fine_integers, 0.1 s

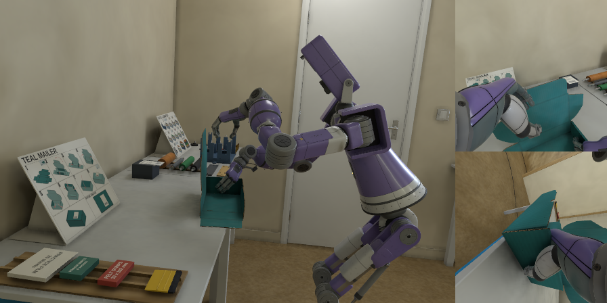R 591 -119 803, 64 3 -77, -11 99 -5, 5, tips 15 37 124, 21 56 125, 4 57 125, -13 56 122. L 569 42 1087, 20 -37 -91, -98 -13 -16, 41, tips 15 -18 125, 21 -74 126, 4 -74 125, -13 -75 122. Base. Camera 348 1611 1314, 13 -97 -19, -99 -14 6
59097,-11877,80308,-1539,24423,-116,485,1533,3663,12442,2069,5634,12545,399,5661,12548,-1252,5639,12158,56873,4219,108734,21804,-19694,6014,4055,1509,-1837,12452,2082,-7388,12559,380,-7395,12534,-1264,-7506,12162,0,0,0

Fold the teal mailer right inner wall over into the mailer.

59084,-12029,79633,-1568,24335,-101,0,1642,5150,11908,2024,4852,12266,434,5255,12388,-1227,5436,12075,60627,3948,111502,21567,-19528,6278,4026,1505,-1924,12450,2086,-7456,12561,375,-7460,12540,-1267,-7556,12158,9,11,0
